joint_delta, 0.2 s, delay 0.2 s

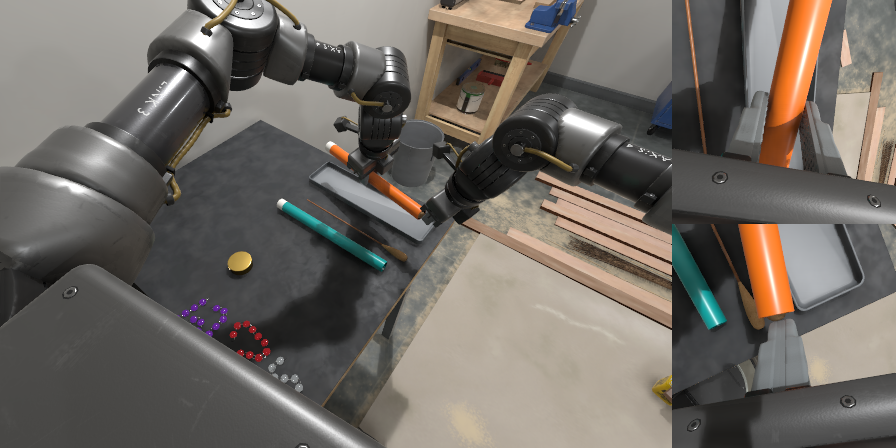R joints 88 1 -94 74 -64 -5 -86, 590 71 134, 18 31 -93, 92 -39 4, 0. L joints 100 19 -121 80 -63 -5 41, 661 240 123, 30 15 -94, 90 -37 23, 27. Torso joints 790. Base. Head 29 51. Camera 118 37 641, 56 30 -77, 48 -88 0

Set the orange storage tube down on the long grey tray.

R501489498484501504496500 L500501500501501500500491 B500500500
